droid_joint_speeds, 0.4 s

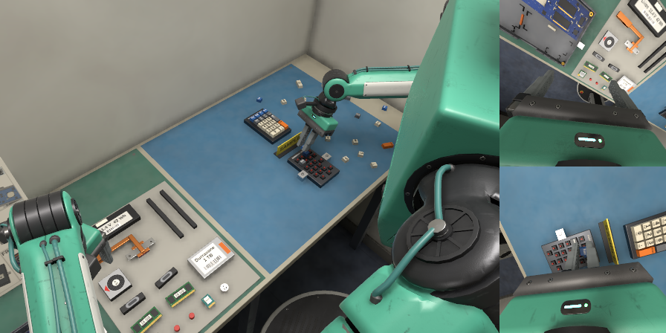R joints -29 44 0 116 53 -65 -44, 341 -366 78, 19 30 -93, 84 -54 0, 14. L joints 46 49 -52 103 64 -97 42, 561 309 256, 0 0 -100, 0 -100 0, 110. Torso joints 871. Base. Camera 214 486 943, 21 -62 -76, -92 -39 6

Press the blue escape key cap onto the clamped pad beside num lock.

[0.14, 0.02, -0.19, -0.12, 0.04, 0.01, -0.24, 1.00, 0.00, 0.00, 0.00, 0.00, 0.00, 0.00, 0.00, 0.00, 0.000, 0.000, 0.000, 0.000]
